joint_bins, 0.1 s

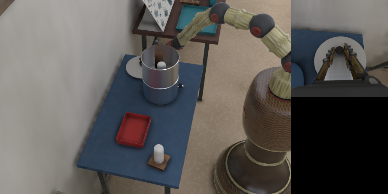R joints 42 63 24 61 113 34 38, 761 -476 54, 81 -5 -58, -6 -100 -1, 33. Torso joints 256. Camera 685 1137 1531, 3 -66 -75, -100 0 -4

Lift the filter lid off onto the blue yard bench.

128 129 128 128 127 129 129 115 128
